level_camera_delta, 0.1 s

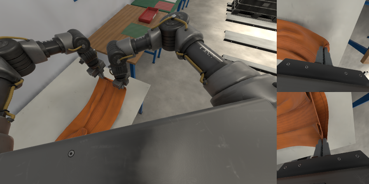R -108 568 344, -7 99 8, 50 -4 87, 3. L -262 569 429, 4 100 5, 50 -7 86, 3. Base. Head -12 62. Camera 730, 0 88 47, 100 0 0

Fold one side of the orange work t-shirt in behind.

R500477498501500499497 L500477499502500498499 B500500500
